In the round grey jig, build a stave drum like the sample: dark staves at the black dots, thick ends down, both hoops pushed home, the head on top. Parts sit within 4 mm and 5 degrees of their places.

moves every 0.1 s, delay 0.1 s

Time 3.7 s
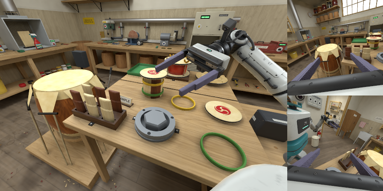C534 R518539332413536466458484589128e615554303 L391544280489522597599500511128e395592174 E468533

hold
E510504
E535515
E568529
E596541
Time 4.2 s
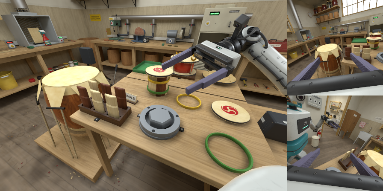C536 R526539330411536473466484593128e620553294 L396543289497522598600500503128e391592184 E473535

E610547
E605545
E582535
hold
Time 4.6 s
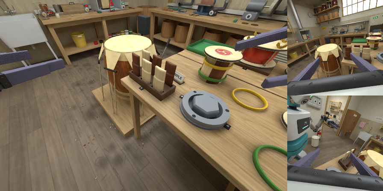C547 R568535310408536515510484598128e637549236 L433539330540522589591500459128e382588238 E499546

hold
hold
hold
hold
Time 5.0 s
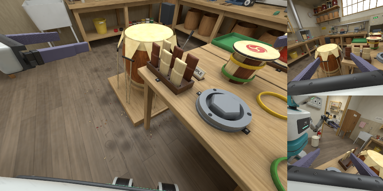C550 R577534302410536526521484596128e636548221 L445538338550522584586500449128e383587252 E506549

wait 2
B502500502
B509500511
B521501527
R499501502 L499501502 B534501543
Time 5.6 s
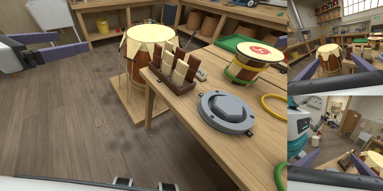C549 R577534303410536526521483596128e636548219 L445538338550522584586500449128e384587252 E506549

B544502555
L499501501 B551503563
R499500501 B553503566
B551503564
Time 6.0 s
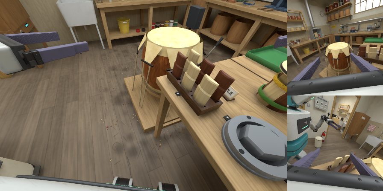C549 R577534303410536526521484596128e636548214 L444538338550522584586500449128e384587252 E506549

B546503558
B537502547
B526501533
R501499498 L501499498 B513500517
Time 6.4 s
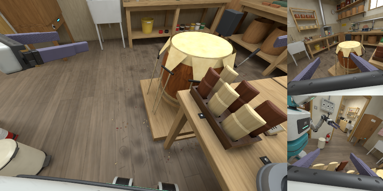C550 R577534302410536525521484597128e636548217 L444538338550522584586500449128e384587251 E506549

R502499498 L502499499 B502500501
B498500486
B499500474
B501500464
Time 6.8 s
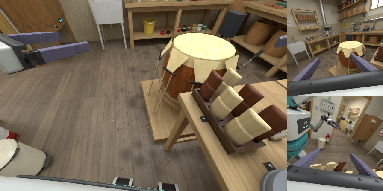C549 R577534302410536526521484596128e636548222 L445538338550522584586500449128e383587251 E506549

B502500454
R500500499 L501500500 B502500444
R501500499 B502500436
B501500431
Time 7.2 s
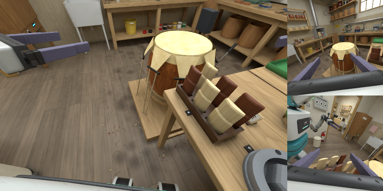C550 R577534302410536526521484596128e636549224 L445538338550522584586500449128e383587249 E506549

B501500427
B502500425
L501500500 B502500426
B501500428
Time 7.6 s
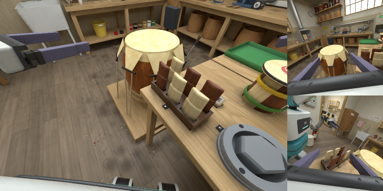C550 R577534302410536526521484596128e636549225 L445538338550522584586500449128e382587248 E506549

B501500432
B501500438
L499500500 B501500446
B501500455
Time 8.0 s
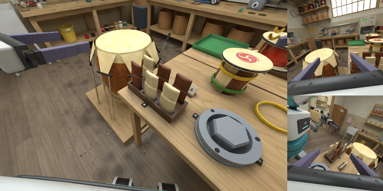C550 R577534302410536526521484596128e636549224 L445538338550522584586500449128e383587250 E506549

B501500466
R499500500 L499500500 B501500477
B500500489
R499500501 L499500499 B499500493
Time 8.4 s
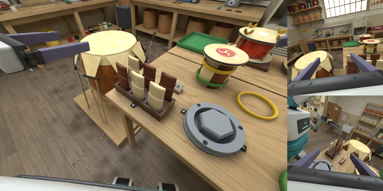C550 R577534302410536526521484596128e636549221 L445538338550522584586500449128e383587251 E506549

L499500499 B496500485
L500500500 B493500469
R501500498 L501500500 B490500455
B488500444
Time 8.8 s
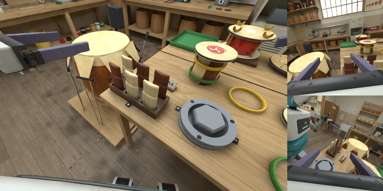C550 R577534302410536526521484596128e636548224 L445538338550522584586500449128e383587250 E506549

L501500500 B486501436
B484501431
R500500499 B484501430
B484501431
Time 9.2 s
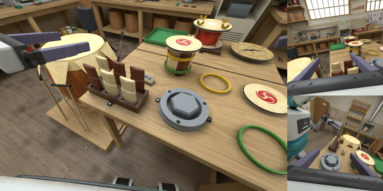C550 R577534302410536526521484596128e636549226 L445538338550522584586500449128e383587250 E506549

B486501436
B488501444
R500500501 B490501454
B492500466
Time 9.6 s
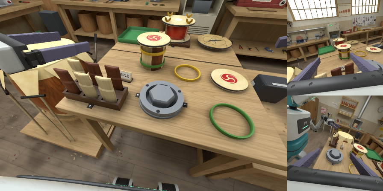C550 R577534302410536526521484596128e636549224 L445538338550522584586500449128e383587250 E506549

L499500500 B496500481
R499500501 L499500500
hold
L499500500
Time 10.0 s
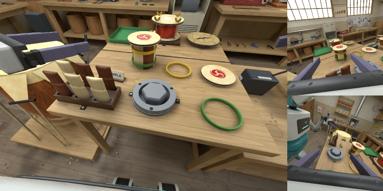C550 R577534302410536526521484596128e636549220 L445538338550522584586500449128e383587252 E506549

hold
R500500500
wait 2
L502503499498506501493
L505505497497512502482
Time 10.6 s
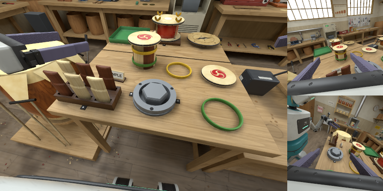C550 R577534302410536526521484596128e636548221 L445538338550522584586500449128e383587252 E506549

L506506495497515503500
L507507494496516504484
L507508494496517504500
L507509494496517504490
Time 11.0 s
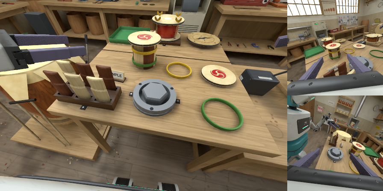C550 R577534302410536526521484596128e636548221 L447541336565529570573501432100e381584253 E506549

L507509493497517505500
L507510492497517505488
L507511492497517505500
L506511492497516506490
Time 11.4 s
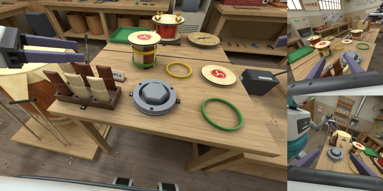C550 R577534302410536526521484596128e636548221 L451545333579537549552501415078e379579257 E506549

L506511492497516506500
L505510492498517506490e503490519
L505509492498517506500
L504508493499517505492
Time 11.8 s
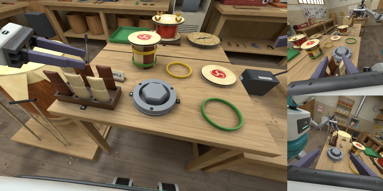C550 R577534302410536526521484596128e636548221 L453550329585546525528501404058e379574264 E506549

L503506493499517505500
L502505493499517505492
L502505494500517505500e508487520
L503507494500516505497e505486516
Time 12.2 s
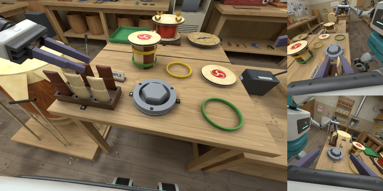C550 R577534302410536526521484596128e636548221 L455552326585553501501500400042e383569273 E506549

L506512495500512504500e501489509
L508514496500508502500e498494502
L505509498500504501500e498497499
L502503499
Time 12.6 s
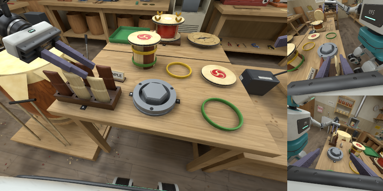C550 R577534302410536526521484596128e636548221 L457557324581557485482500402039e383565278 E506549

hold
hold
L502507499
L505513498500500500490
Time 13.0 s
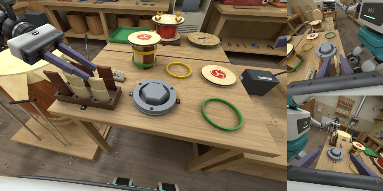C550 R577534302410536526521484596128e636548221 L458558323580558484481500402039e383565278 E506549

L506515498
L506513499501500500483
L504508499
L502504499
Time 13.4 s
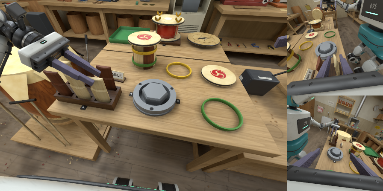C550 R577534302410536526521484596128e636548221 L460564322580558484481500402026e383568275 E506549

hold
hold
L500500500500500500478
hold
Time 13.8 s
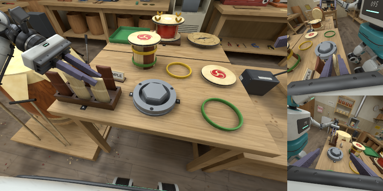C550 R577534302410536526521484596128e636548221 L461565322580558485481500402022e383568275 E506549

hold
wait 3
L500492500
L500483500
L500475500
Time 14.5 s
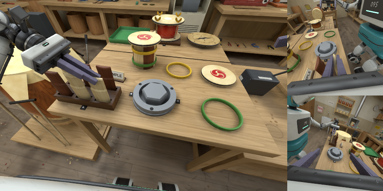C550 R577534302410536526521484596128e636548221 L461564322580558484481500402013e383568275 E506549

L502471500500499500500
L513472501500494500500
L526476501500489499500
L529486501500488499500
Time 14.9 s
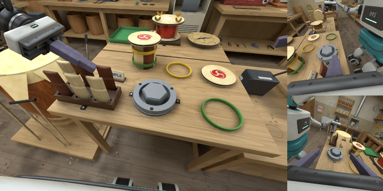C550 R577534302410536526521484596128e636548221 L463552323581558488485500401000e384563280 E506549

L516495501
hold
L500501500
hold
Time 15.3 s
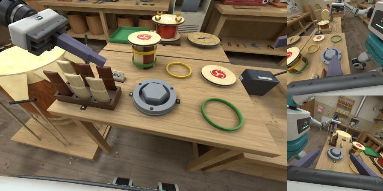C550 R577534302410536526521484596128e636548221 L471548323582558497495501400000e385562281 E506549

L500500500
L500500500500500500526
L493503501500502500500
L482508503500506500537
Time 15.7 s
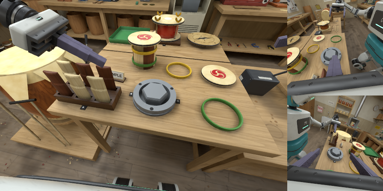C550 R577534302410536526521484596128e636548221 L471549323582557496495500400000e385562281 E506549

L472511503500508500500
L467512501500508500532
L475514499500506500500e491498490
L491517497
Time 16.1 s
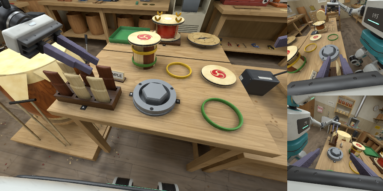C550 R577534302410536526521484596128e636548221 L460553324581557488485500401038e383563279 E506549

L500514498500501501500
L501507499
hold
hold
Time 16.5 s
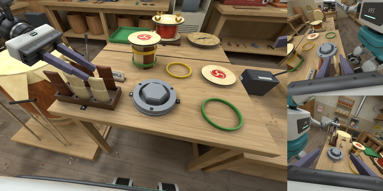C550 R577534302410536526521484596128e636549221 L457558323581557485482500402038e381564276 E506549

hold
hold
hold
hold
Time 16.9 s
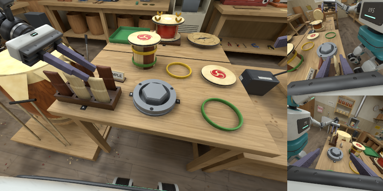C550 R577534302410536526521484596128e636549221 L457559323581558485482500402038e381564276 E506549

hold
L503506500
L506513499500500500490
L507515499
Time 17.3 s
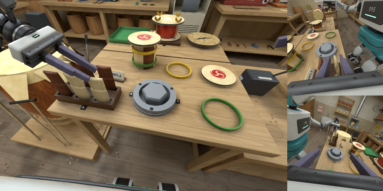C550 R577534302410536526521484596128e636549221 L458560323580558485482500402038e381564275 E506549

L506513499500499500484
L503508499
L501504499
hold
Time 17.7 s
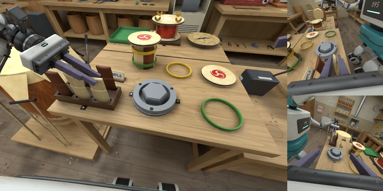C550 R577534302410536526521484596128e636549221 L460565322581557486483500401022e381567273 E506549

hold
L500500500500500500478
hold
hold
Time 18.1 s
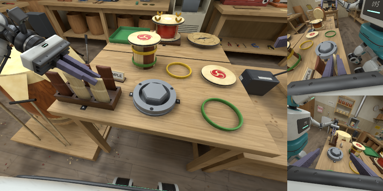C550 R577534302410536526521484596128e636549221 L460565322581558486483500401013e381567273 E506549

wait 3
L500492500
L500484500
L500475500
L503470500
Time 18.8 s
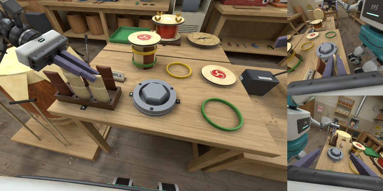C550 R577534302410536526521484596128e636549221 L460561322581558486483500401013e381565275 E506549

L514471501500495500500
L526476502500489500500
L534486502500485499500
L538495502500483499500
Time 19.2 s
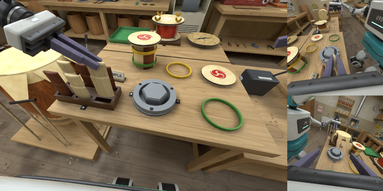C550 R577534302410536526521484596128e636549221 L468549323581558495494500400013e383561280 E506549

L539500503500482499500
L540500503500482499500
L540500502500483499500
L539500502500483500500
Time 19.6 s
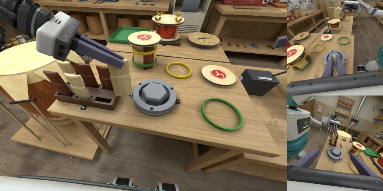C550 R577534302410536526521484596128e636549221 L486549324580558517521500402013e385560282 E506549

L539500502500482500500
L539500502500482499500
L538500502500483499500
L537500502500483500500
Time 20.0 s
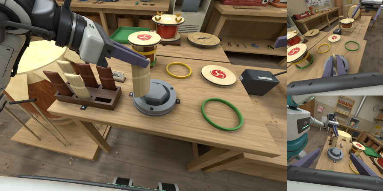C550 R577534302410536526521484596128e636548221 L503549325573558538546500411013e394557291 E506549

L537500502500482500500
L535500501500483499500
L529503501500486499500
L523506501500489500500
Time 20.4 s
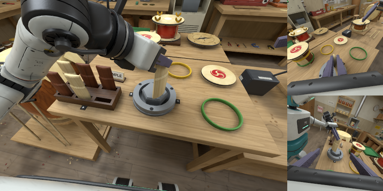C550 R577534302410536526521484596128e636548221 L519549325561557555567500426013e415552304 E506549

L516508500500492500500
L511508500500494500500
L505506500
hold
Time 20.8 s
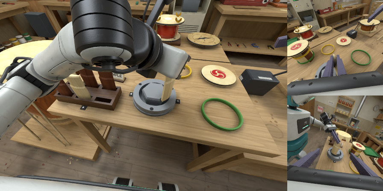C550 R577534302410536526521484596128e636548221 L526552326554558562575500434013e428550307 E506549

hold
hold
L499503501500500499500
L498507502
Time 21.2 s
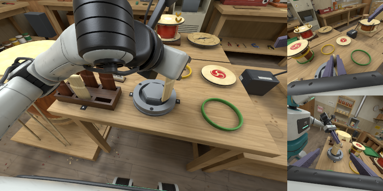C550 R577534302410536526521484596128e636549221 L526553326554557562575500434013e428550307 E506549

L498509502
L498510501
L499512501
L499513501
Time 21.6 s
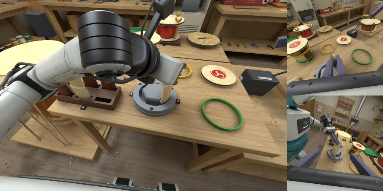C550 R577534302410536526521484596128e636549221 L525557326554557562575500434013e426553306 E506549

L499512500
L499512500
L500509500
L500506500
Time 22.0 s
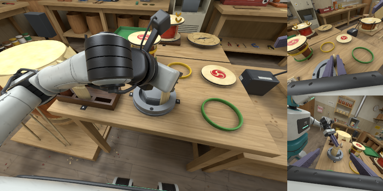C550 R577534302410536526521484596128e636549221 L525563327554557562575499434013e424557305 E506549

hold
hold
L500501500500500500510
hold
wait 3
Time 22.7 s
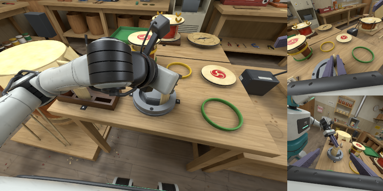C550 R577534302410536526521484596128e636549221 L525564327554557562575499434014e423558305 E506549

hold
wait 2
L500488500
L498477501500501500500
L488476502499506500500
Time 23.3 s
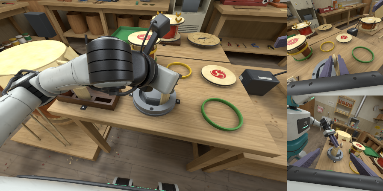C550 R577534302410536526521484596128e636549221 L525562327554557562575499434023e424557305 E506549

L475481505499512501504
L466489506499516501500
L462497506499518501506
L460501508499519501500
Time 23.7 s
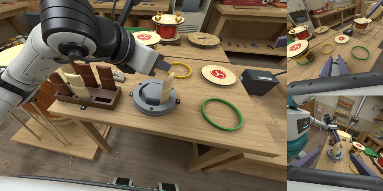C550 R577534302410536526521484596128e636549221 L515554328563558551564499423023e410554301 E506549

L459502509499519501508
L458503509500519502500
L457505509500519502503e477505478
L457505509500519502500
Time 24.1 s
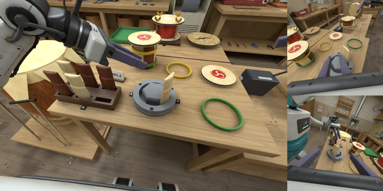C550 R577534302410536526521484596128e636549221 L496554332574560531539499408031e390556288 E506549

L457504509500519502500
L457502509500519502500
L458501509500519503504
L460500509500519503500
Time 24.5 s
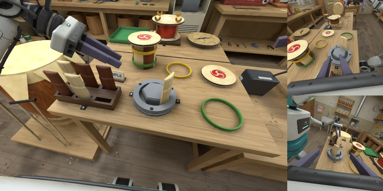C550 R577534302410536526521484596128e636549221 L477556337578562509512499401034e385557283 E506549

L464500509500519502500
L476506506501515502500
L488512502501510502500
L496510500500505502500
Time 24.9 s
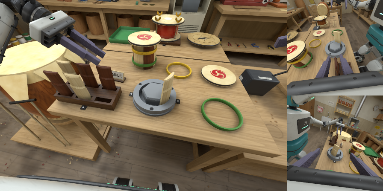C550 R577534302410536526521484596128e636549221 L461556340577563488485500401038e389554288 E506549

hold
hold
hold
L503507500
